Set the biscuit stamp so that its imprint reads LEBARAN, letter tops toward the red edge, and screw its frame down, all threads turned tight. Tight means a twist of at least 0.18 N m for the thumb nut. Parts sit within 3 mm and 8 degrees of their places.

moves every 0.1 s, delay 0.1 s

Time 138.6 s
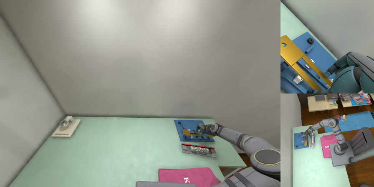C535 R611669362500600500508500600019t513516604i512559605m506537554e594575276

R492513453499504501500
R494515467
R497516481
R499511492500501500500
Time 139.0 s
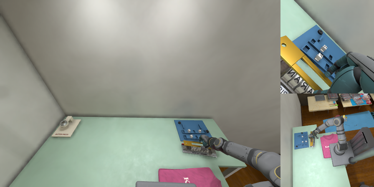C535 R608675344500600500513500599019t513516604i512559605m506537553e593571265

hold
R499500500500500500500
hold
hold
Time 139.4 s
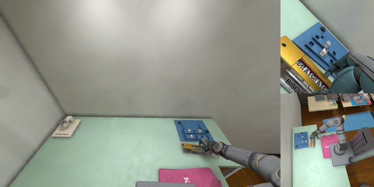C535 R608677342500600500513500599019t513516604i512559605m506537553e593572265

R500500501500499501500
R501502502501499502500
R501504503501498503500
R501505502
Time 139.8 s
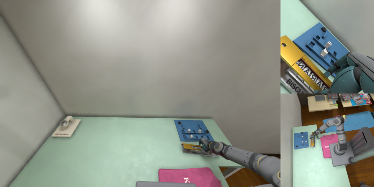C535 R608678342498600500512500599019t513516604i512559605m506537553e596574264

R500506501
R500505501
R500505501
R500504500
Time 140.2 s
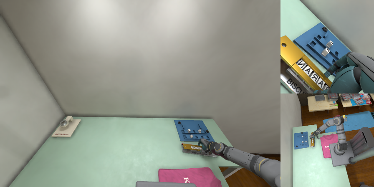C535 R608680343497600501511500599019t513516604i512559605m506537553e597577264

R500503500
R500502500
R500502500
hold
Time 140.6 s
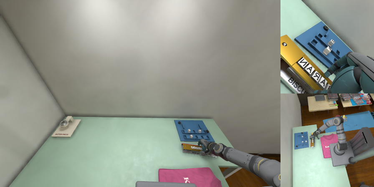C535 R608682343496600501511500599019t513516604i512559605m506537553e597577265

hold
hold
R500500501t500510498i502490498
Rt500502500i500498500
Rt500499500i500501500
